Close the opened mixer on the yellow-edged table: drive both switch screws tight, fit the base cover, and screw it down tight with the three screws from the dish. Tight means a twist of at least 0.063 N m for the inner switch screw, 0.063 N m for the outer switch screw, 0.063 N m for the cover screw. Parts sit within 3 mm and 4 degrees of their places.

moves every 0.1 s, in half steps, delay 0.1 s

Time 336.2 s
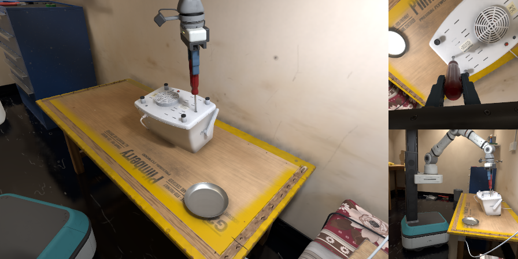C531 R499558424508599510480491598025e417455392

R503508500510608512500
R501508501510608512500
R500508500510606510500
R500508500510606510500
R501508501509606511500
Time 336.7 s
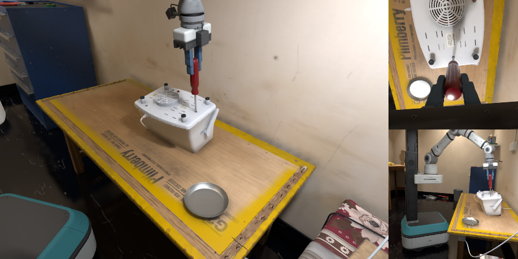C531 R499558424508599511570487570025e417455391

R501508501509606511500
R500508503510606510500
R500508500510608510500
R501508501510608510500
R501508501510606510500
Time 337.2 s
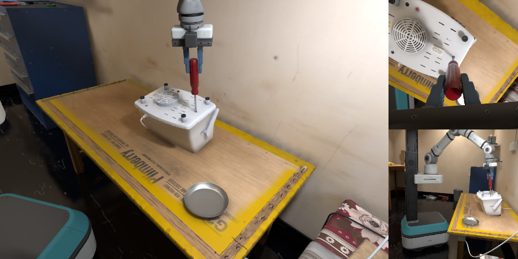C531 R499558424508599511598494481025e417454391

R501508501510606510500
R501508501510600510500
R501504501506564505500
R500500500501518501500
R500498500497458494500
